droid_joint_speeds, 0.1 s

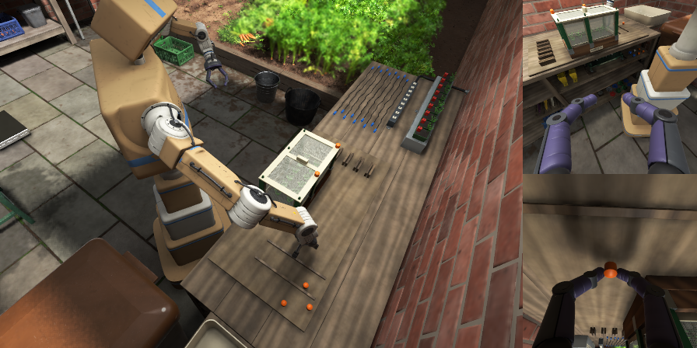R joints 59 62 -98 55 -34 17 -29, 406 -546 49, 30 17 -94, -49 87 0, 14, tips 0 -15 145, 0 16 146. L joints 77 65 -100 72 -54 60 105, 370 339 239, 1 -86 -51, -100 -1 0, 38, tips 0 28 146, 0 -27 146. Torso joints 649. Base. Camera 11 -858 1073, 29 54 -79, 90 -42 4

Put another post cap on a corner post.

[0.53, 0.50, 0.13, 0.77, -0.58, -0.23, -0.02, 1.00, 0.000, 0.012, -0.005, 0.000, -0.010, -0.005, 0.00, 0.00, 0.00, 0.00, 0.00, 0.00, 0.00, 0.69, 0.000, 0.000, 0.000, 0.000, 0.000, 0.000, 0.000, 0.000, 0.000, 0.00]
